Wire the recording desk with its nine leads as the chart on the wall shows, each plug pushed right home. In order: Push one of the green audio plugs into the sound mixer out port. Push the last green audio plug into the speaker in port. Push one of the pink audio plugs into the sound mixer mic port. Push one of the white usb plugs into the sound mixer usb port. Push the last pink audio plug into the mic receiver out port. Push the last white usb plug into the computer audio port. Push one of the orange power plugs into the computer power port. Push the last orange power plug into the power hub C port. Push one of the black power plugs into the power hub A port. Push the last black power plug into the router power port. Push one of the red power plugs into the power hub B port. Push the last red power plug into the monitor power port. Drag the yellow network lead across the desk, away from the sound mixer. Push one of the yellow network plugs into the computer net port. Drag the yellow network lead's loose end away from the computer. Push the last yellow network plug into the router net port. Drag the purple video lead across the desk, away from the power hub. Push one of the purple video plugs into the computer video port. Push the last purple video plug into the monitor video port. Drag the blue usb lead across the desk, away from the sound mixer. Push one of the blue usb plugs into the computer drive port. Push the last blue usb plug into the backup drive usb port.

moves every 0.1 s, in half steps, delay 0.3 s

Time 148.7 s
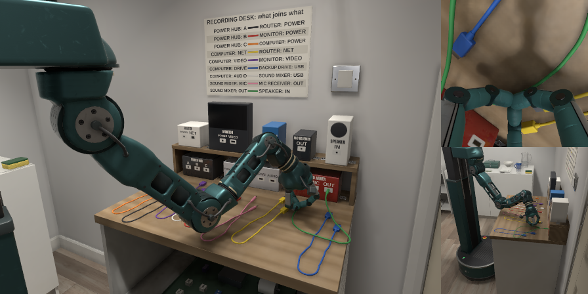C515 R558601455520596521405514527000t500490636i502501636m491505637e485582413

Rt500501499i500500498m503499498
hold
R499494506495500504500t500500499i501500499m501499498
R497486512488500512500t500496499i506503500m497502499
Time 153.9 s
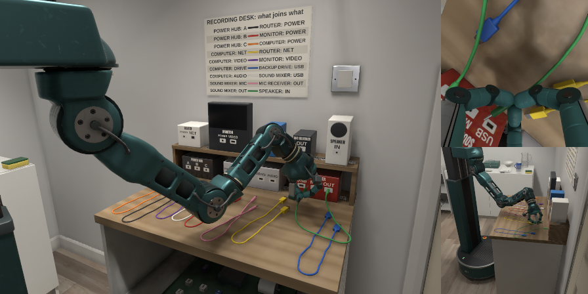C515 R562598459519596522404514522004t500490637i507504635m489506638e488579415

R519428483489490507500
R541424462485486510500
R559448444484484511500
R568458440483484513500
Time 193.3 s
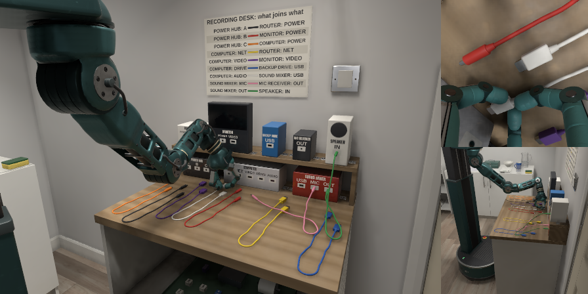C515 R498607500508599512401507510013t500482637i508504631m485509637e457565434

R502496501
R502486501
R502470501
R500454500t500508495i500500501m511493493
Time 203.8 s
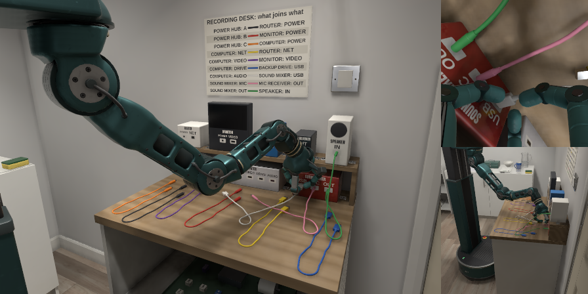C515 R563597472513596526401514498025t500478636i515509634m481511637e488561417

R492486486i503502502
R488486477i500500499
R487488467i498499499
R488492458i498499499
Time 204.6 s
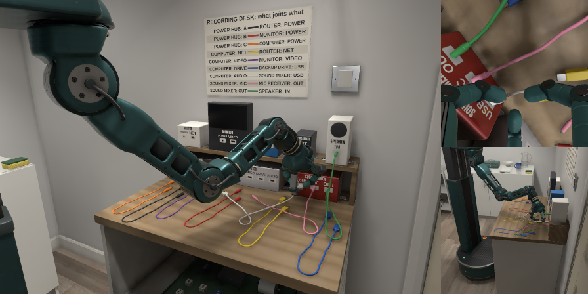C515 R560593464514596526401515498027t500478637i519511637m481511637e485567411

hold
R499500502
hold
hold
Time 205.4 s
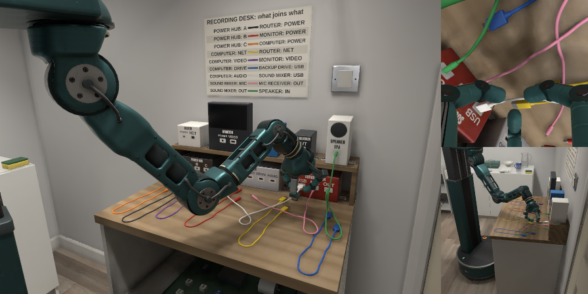C515 R558593457513596526401514498027t500478637i519511637m481511637e484569408

Re493484496
Re491482495
Re491478495
Re490476494
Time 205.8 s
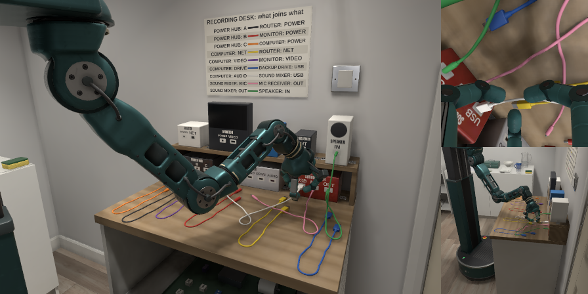C515 R559593457513596526401514498027t500478637i519511637m481511637e483567407

R498502499e490472494
Re490468494
Re490464494
Re490464494
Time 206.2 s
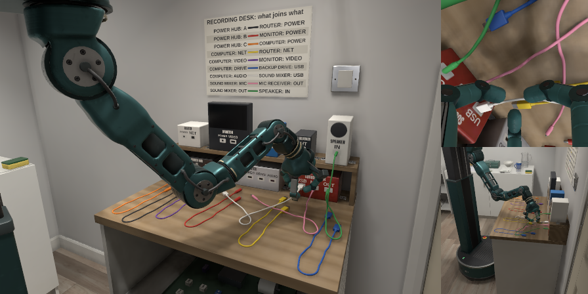C515 R559593457513596526401514498027t500478637i519511637m481511637e482562406

Re491464495
Re493464496
Re493462496
Re495460497
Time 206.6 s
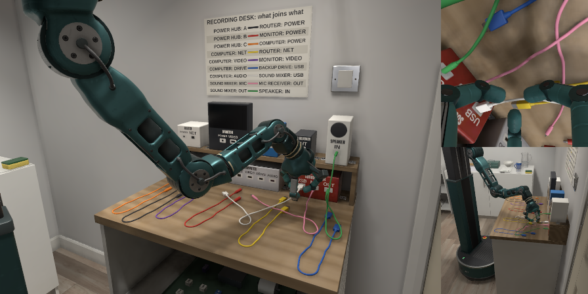C515 R558593457513596526401514498027t500478637i519511637m481511637e480556405

Re495460497
Re497460498
R500500500e498460499
Re498464499
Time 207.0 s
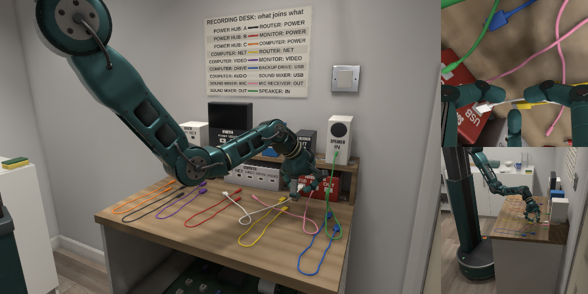C515 R558593457513596526401514498027t500478637i519511637m481511637e479546404

Re500470500
Re500478500
R500498500e500482500
Re500488500
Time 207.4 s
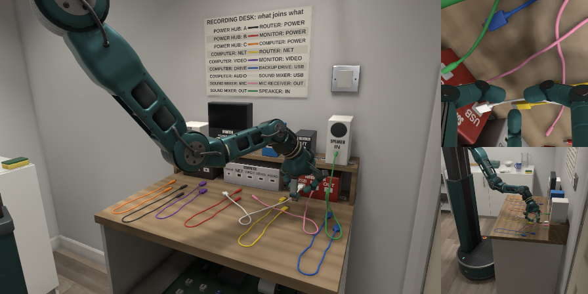C515 R558593457513596526401514498027t500478637i519511637m481511637e479540404

hold
R500498500
hold
hold
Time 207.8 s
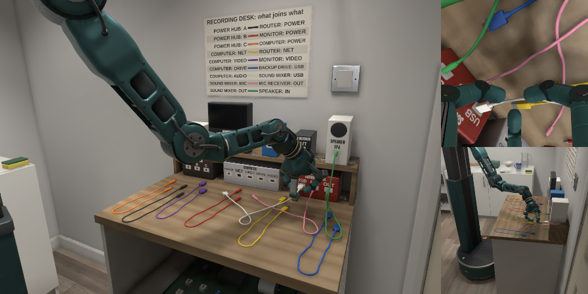C515 R558593457513596526401514498027t500478637i519511637m481511637e479536404

R497498501498498499500i499499500
R483484509495488501500t500501499i498499499m502499499
R467472520489478503500t500503498i495497497m504497497
R454472526487472502500t500501500i499499500m501499500
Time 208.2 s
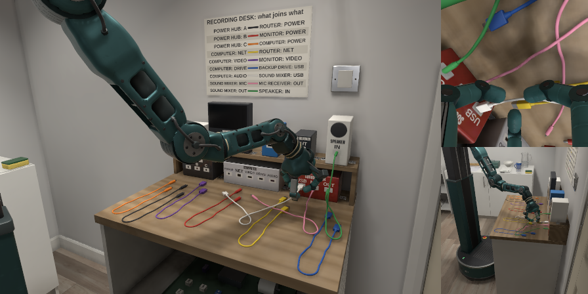C515 R558593457513596526401514498027t500478637i519511637m481511637e479536404

R446484528486470501500t500502499i497498498m503498498
R441498528486470503500t500501501i501500501m500500501
R438504530486470503500t500501500i498499500m501499500
R436508529486470503500t500503499i495497498m504498498
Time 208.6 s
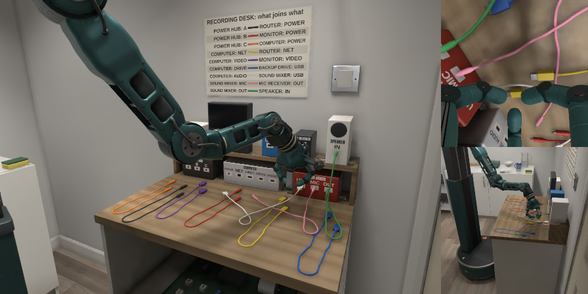C515 R553589460510597522402513484021t500480635i516509635m484509635e477537405

R436508529486470503500t500500501i501501501m500500501
R436508529486470503500
R436508529486470503500
R436510529485470502500
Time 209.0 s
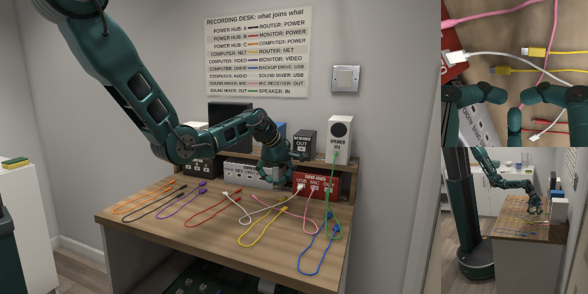C515 R538590466504599512409508460016t500483635i513507635m486508634e471539408

R441508528487474502500
R461504519492484502500
hold
hold
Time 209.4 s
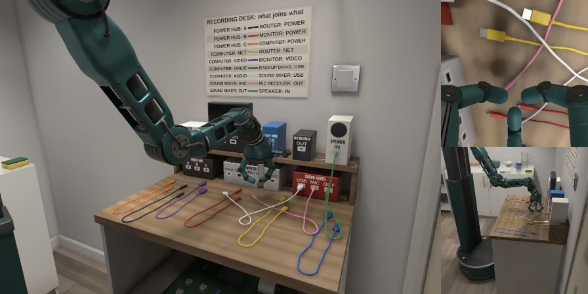C515 R527591472501600503418503443020t500481637i516509636m484509636e468539410

hold
hold
hold
R499500502
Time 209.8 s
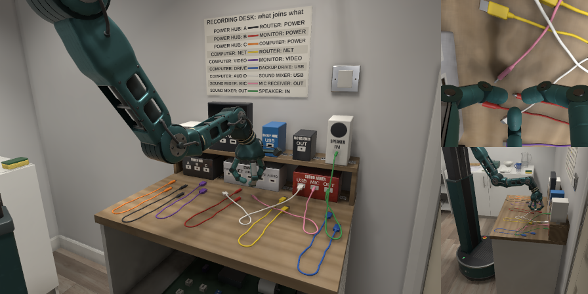C515 R522592474500600500422500438020t500481637i516509636m484509636e467539412

R498500503500498500500 B500500498
B500500497
R496500502 B500500495
R495500504 B500500493
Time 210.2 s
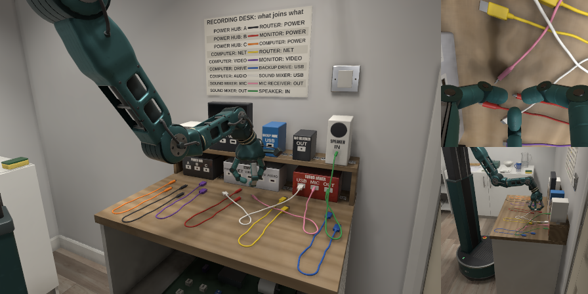C515 R522592474500600500422500438020t500481637i516509636m484509636e467539412

R492500505500498500500 B500500491
R491500507 B500500490
R487500511500496500500 B500500489
R485500514500496500500 B500500487
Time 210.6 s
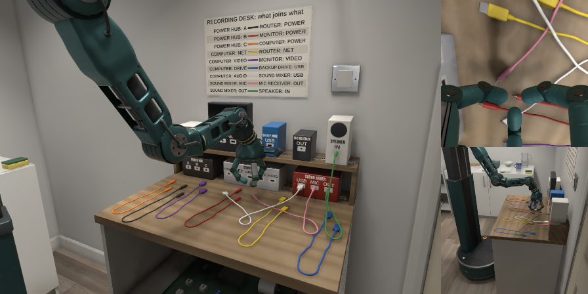C515 R523592473500600500421500438020t500481637i516509636m484509636e467539411

R484500516500496500500 B500500486
R481500517500496500500 B500500484
R479500520500494500500 B500500483
R476500521500494500500 B500500482
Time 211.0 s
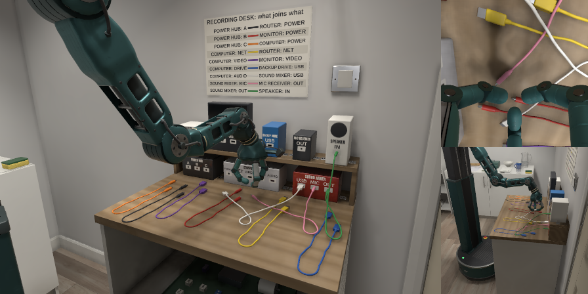C515 R523592472500600500421500438020t500481637i516509636m484509636e468539411

R475498522500492500500 B500500481
R472498523500492500500 B500500479
R470500526500492500500 B500500478
R469500528500492500500 B500500478
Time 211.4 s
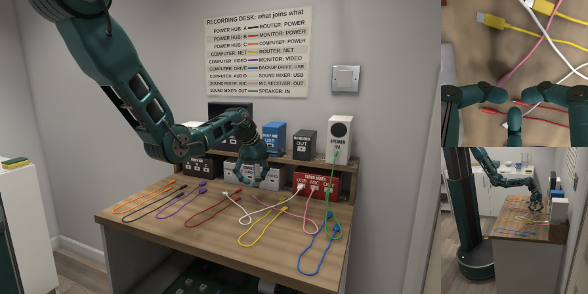C515 R524592472500600500421500439020t500481637i516509636m484509636e468539410

R468500530500492500500 B500500477
R465500531500492500500 B500500476
R464500532502490501500 B499500475
R462500533502490501500 B499500475
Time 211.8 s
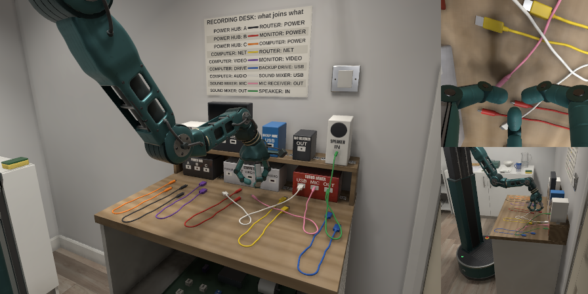C515 R525592471500600499420500440020t500481637i516509636m484509636e469539410

R462498533500490500500 B500500474
R461500535500490500500 B500500474
R462500536500490500500 B500500474
R460500536500490500500 B500500474
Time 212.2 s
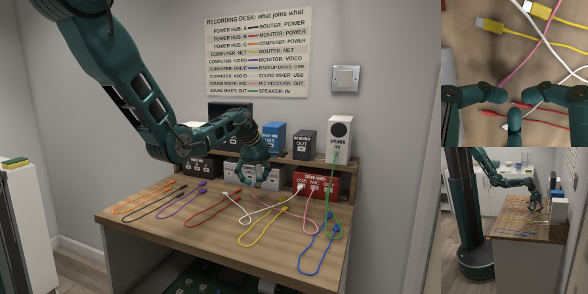C515 R525592471500600500420500440020t500481637i516509636m484509636e470538409

R458498535500490500500 B500500474
R458500535500488500500 B500500474
R460500536502488501500 B500500474
R460500536502490501500 B500500474
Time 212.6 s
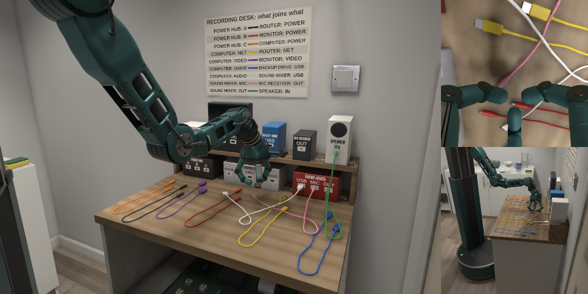C515 R526592471500600500420500440020t500481637i516509636m484509636e471538408

R460500536500490500500 B500500475
R461500535500490500500 B500500476
R461500535500490500500 B500500476
R461500535500490500500 B499500477
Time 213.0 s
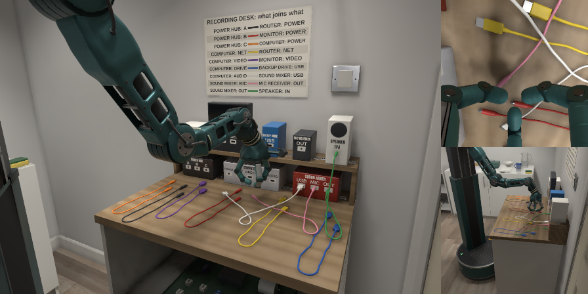C515 R525592471500600500420500440020t500481637i516509636m484509636e471538408

R463500531500490500500 B499500477
R463500531500490500500 B500500478
R465500531502490501500 B500500479
R467500532502492501500 B500500481
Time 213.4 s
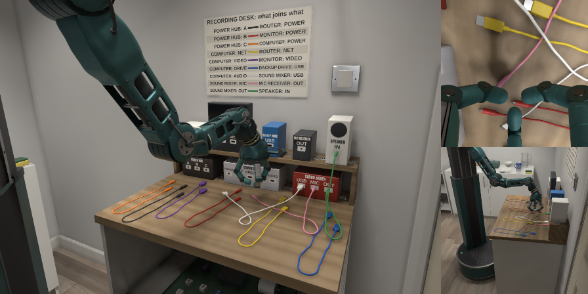C515 R524592471501600500420500439020t500481637i516509636m484509636e471537408

R468500530500492500500 B500500482
R469498528500492500500 B500500483
R470500526500492500500 B500500485
R472500523500492500500 B500500486
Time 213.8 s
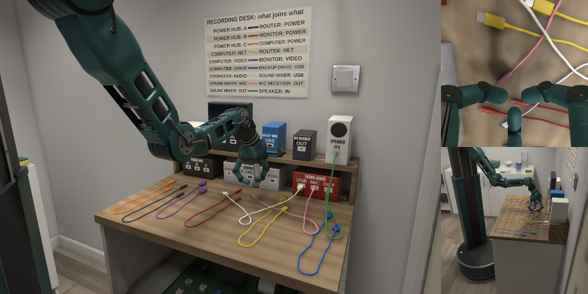C515 R524592472500600500421500439020t500481637i516509636m484509636e471537407

R474500520500494500500 B500500488
R477500519500494500500 B500500489
R480500518 B500500491
R484500516500496500500 B500500492
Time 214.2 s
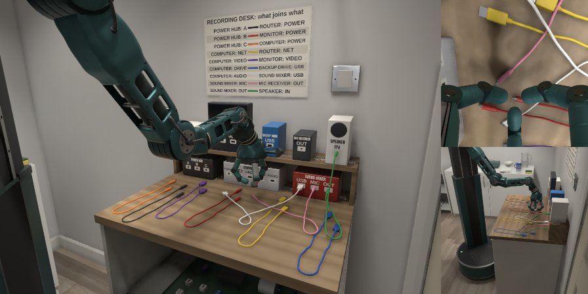C515 R523592473501600500422500438020t500481637i516509636m484509636e471536408

R486500512502496501500 B500500494
R487500511502496501500 B500500495
R490500508 B500500497
R491500507499498502500
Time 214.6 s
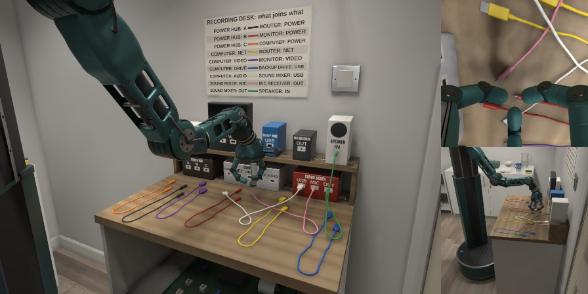C515 R522592474501600500422500438020t500481637i516509636m484509636e471536408

R492500505
R495500504500498500500
R495500504
hold
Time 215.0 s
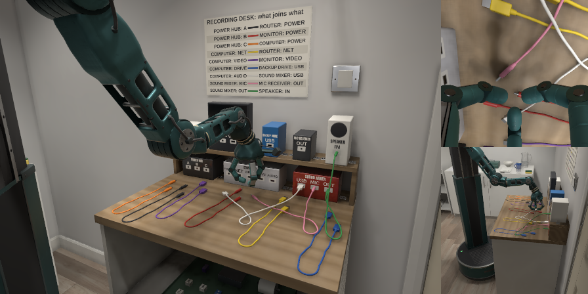C515 R521592475500600500423500437020t500481637i516509636m484509636e471536409

hold
hold
R516518496500494500500
R534534494500488500500
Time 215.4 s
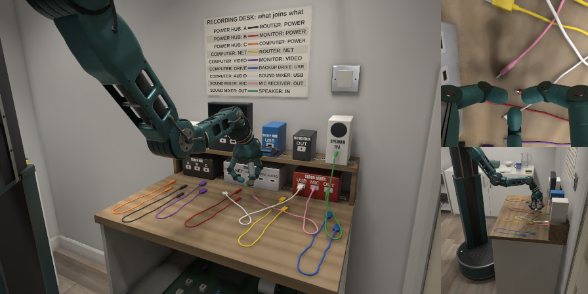C515 R520592476500600500423500436020t500481637i516509636m484509636e471536409

R539542493500484500500
R534538494500486500500
R521538496
R510534499
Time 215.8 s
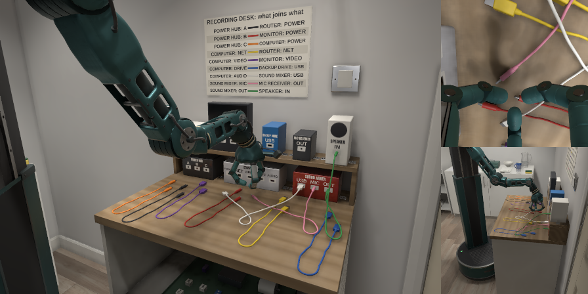C515 R524596475500600500427500432020t500481637i516509636m484509636e474534409

R501526498
R500518500
R500512500
R500510500
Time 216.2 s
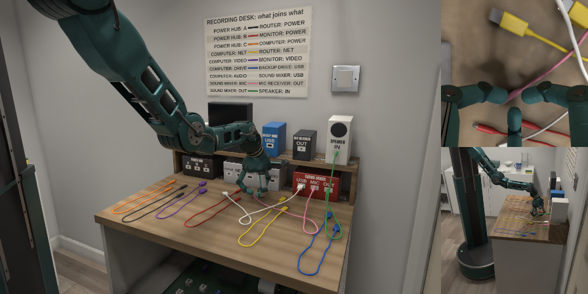C515 R527604474500600499430499428020t500481637i516509636m484509636e477532410

R500506500
hold
hold
R500502500500498500500
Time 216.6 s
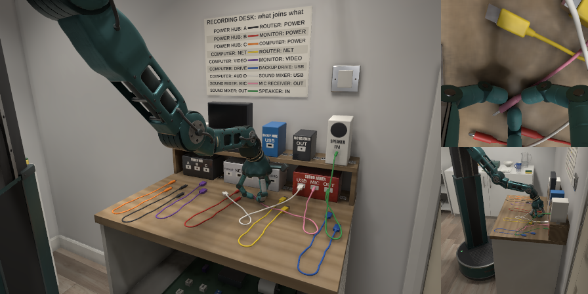C515 R528606474500600500430500429020t500481637i516509636m484509636e477531411

Rt500504499i497498500m503499500
Rt500505500i496498500m504498500
Rt500505500i496498500m504498500
Rt500504500i496498500m504498500
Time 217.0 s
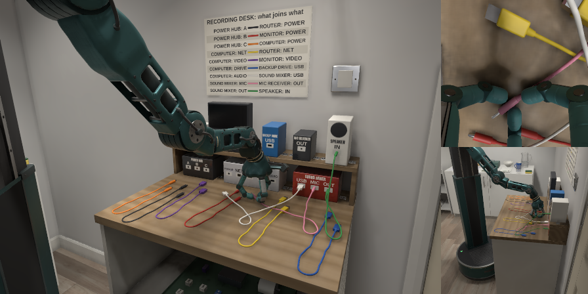C515 R528606474500600500430500428020t500481637i516509636m484509636e477531411

Rt500504500i496498501m504498500
Rt500504500i496498501m502499500
Rt500499499i496498500m500500499
Rt500502498i497498498m504498497
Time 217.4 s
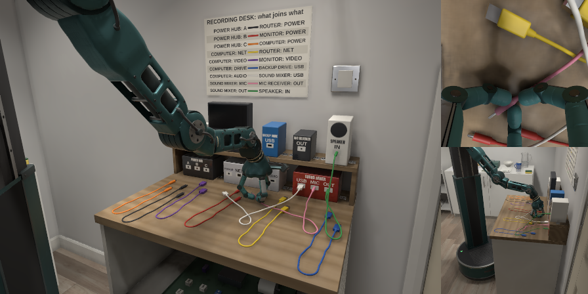C515 R528606474500600500431500428010t500488636i512507636m488507637e477531411

Rt500505497i495497496m508496495
Rt500508495i493496494m511494493
R500500500503502499500i493496495
R500500500512504503500
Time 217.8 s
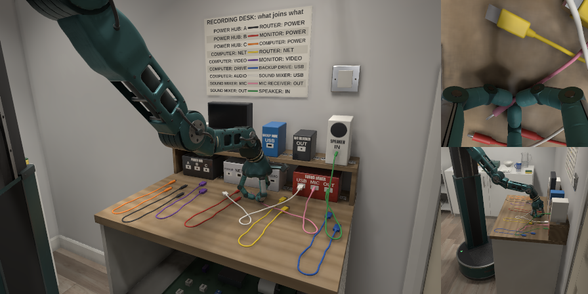C515 R528606474500600500431500428008t500488637i509505636m488507637e477531411

R499500497522508506500t500506496i495497497m509495494
R499500497526510506500t500505497i496498498m507496495
R499502497526510506500t500506496i496498497m508495494
R498504499526510506500i495497497
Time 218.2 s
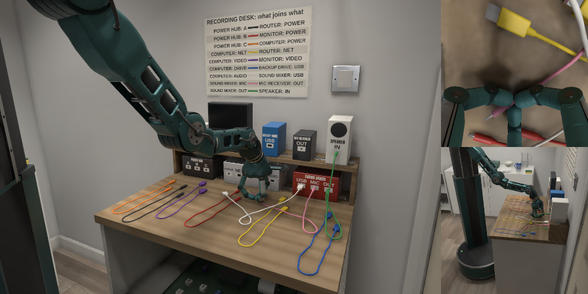C515 R528607475499600505429503429005t500489637i508505635m489506637e476534408

R498506499526510506500t500507495i494497496m510494493
R498504499i494496496
R497500501
R496490502t500508495m510494492
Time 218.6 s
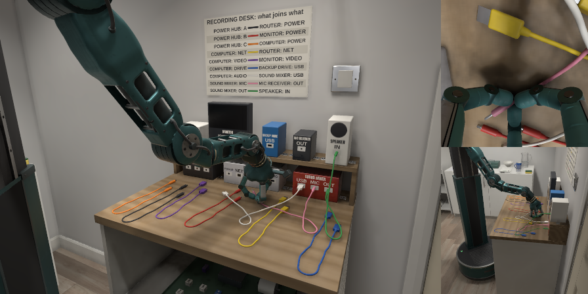C515 R528606475496597524424513436005t500489637i508505635m490506637e474539401

R497478501
R498460499t500507495i495497496m509495493
R498454499t500506496i496498497m508496494
R500468500
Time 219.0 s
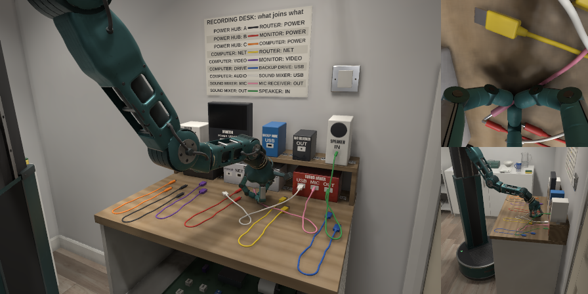C515 R527605475495596528423514438005t500489637i508504635m490506637e473539399

hold
hold
hold
R506474494497512501500
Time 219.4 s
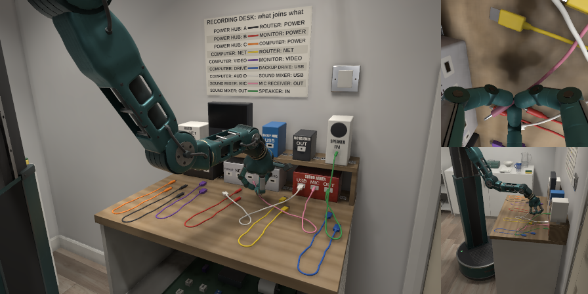C515 R527597475495596528423514438005t500489637i508504635m490506637e472540398

R511448486492524502500
R516436481490530501500
R516440481489530503500t500507495i495497496m509495493
R520442482489530503500t500508495i494496496m510494493
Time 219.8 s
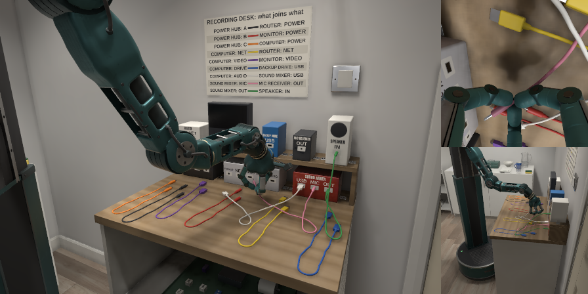C515 R528594474496596527420513442005t500489637i508504635m490506637e472540399

R526442480487528502500i493496495m510494492
R531448479487528502500
R537450478487530502500i494497496m510494493
R542454476489530503500t500507495i495497496m509495493
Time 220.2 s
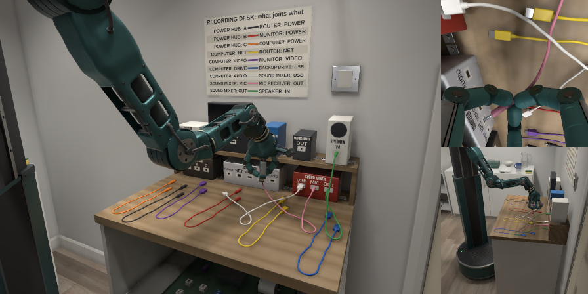C515 R532582470500598521409508460005t500489637i508504635m490506637e474538402

R547456477489530503500t500506496i496498497m508495494
R549458476487530502500
R548460478487528502500
R551464481490526501500
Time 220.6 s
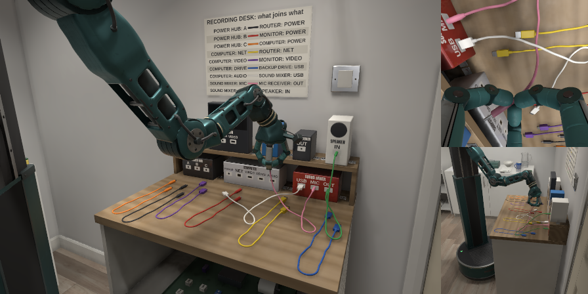C515 R538573466502599514403505476005t500489637i508504635m490506637e478534406

R553472490492522502500
R547490507495512501500
R541506522
R529516529t500507495i495497496
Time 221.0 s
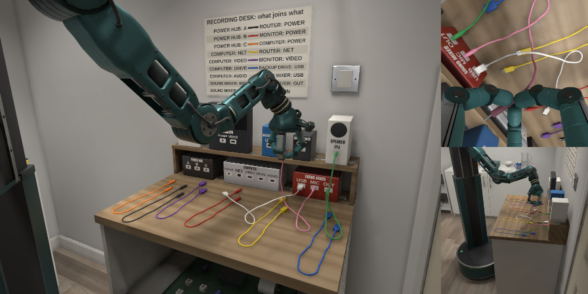C515 R548565461502600506400502496005t500489637i508504635m490506637e486526411

R522518529i494497495m510494493
R511512521t500508495i493496495m511494492
hold
Rt500507495i494497496m509495493
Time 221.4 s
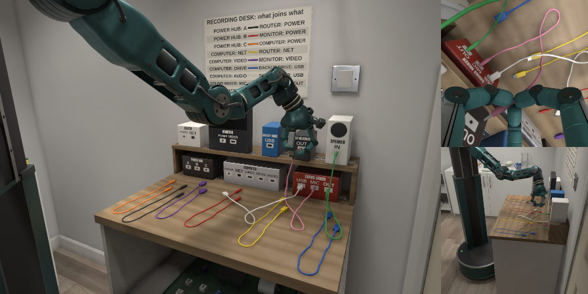C515 R557565464501600503400501502005t500489637i508504635m490506637e493517416

Rt500506496i496497497m508495494
R500500500
hold
R502500504
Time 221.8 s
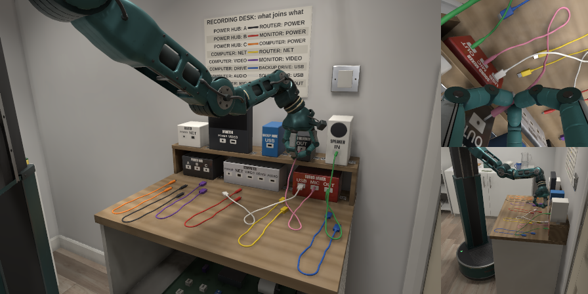C515 R558567467502600503400502501004t500489637i508504635m490506638e494514418

R503502507500498500500
R504504509
R504504512498496499500
R504502512
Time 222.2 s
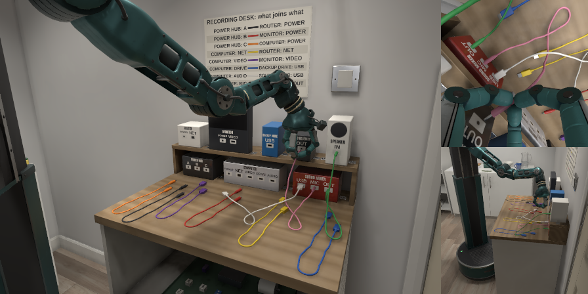C515 R559567467502600503400502501004t500489637i508504636m490506638e494514418

R504500509
R503500507
R504498505
R502500504
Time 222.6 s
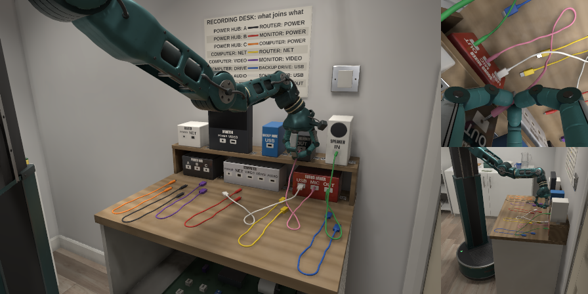C515 R559568469502600503400502499005t500489637i508504636m490506638e495510420

hold
hold
hold
R502496501504500498500
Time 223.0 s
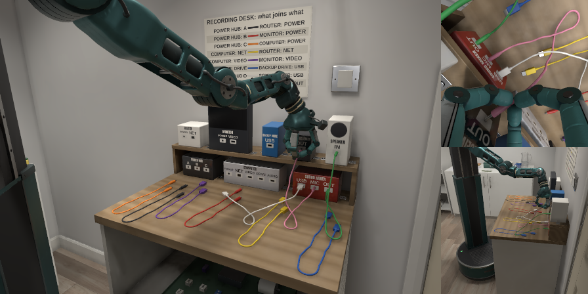C515 R560568470502600503400502499005t500489637i508504636m490506638e496508421

R502494504507500497500
R502492504509500496500
R502490504510500494500t500508495i494497495m509495493
R502490504510500494500t500508494i493496495m510494492
